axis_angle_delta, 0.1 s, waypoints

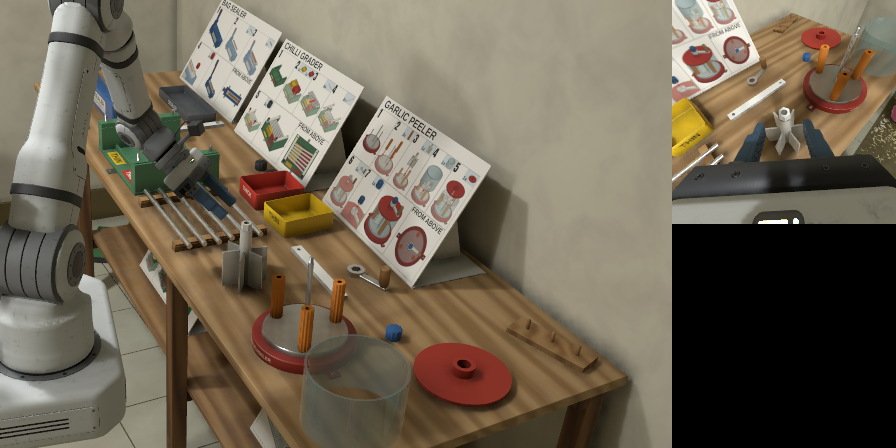R 413 312 168, 68 -39 -62, -49 -87 2, 50. Camera 57 -1136 933, 34 82 -47, 94 -33 9

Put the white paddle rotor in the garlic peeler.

position: 2.4 -1.5 -3.9; rotation: 0.24 -0.91 -0.35 0.3
